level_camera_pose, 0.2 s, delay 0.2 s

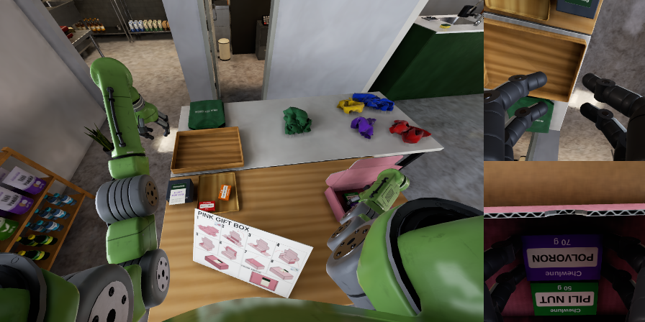R 607 817 303, 1 100 -7, -99 0 -12, 79, tips 18 -50 147, 18 46 146, -18 46 147, -18 -49 147. L -333 443 470, -3 97 24, -95 4 -29, 36, tips 18 26 146, 18 -26 146, -18 -26 147, -18 26 146. Base. Camera 1644, 0 81 59, 100 0 0
R652704326501600493401500488079t500500500i500500500m500500500r500500500 L417611368497597524405504471036t500500500i500500500m500500500r500500500 B500500500

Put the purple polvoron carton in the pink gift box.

R652704326501600493401500488086t500496500i500504500m500504500r500496500 L417611367497597524405504471036
